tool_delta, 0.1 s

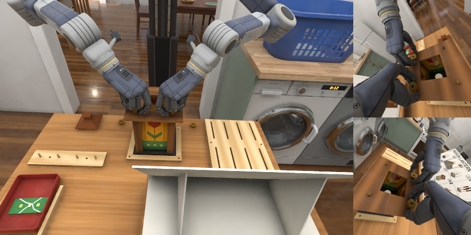R -102 390 471, -1 100 0, 96 1 -28, 31, tips 15 24 124, 24 69 125, 6 70 125, -10 40 66, -21 40 59. L 10 390 471, 1 100 0, 92 -1 40, 30, tips 15 -24 124, 24 -69 125, 6 -70 125, -10 -40 66, -22 -39 59. Base. Camera 577, 4 67 74, 100 -6 0

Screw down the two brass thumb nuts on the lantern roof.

R500501500499499457499t500500500i500500500m500500500l500500500 L500499501500500456499t500499500i500500500m500500500r500500500l500500500 B500500500
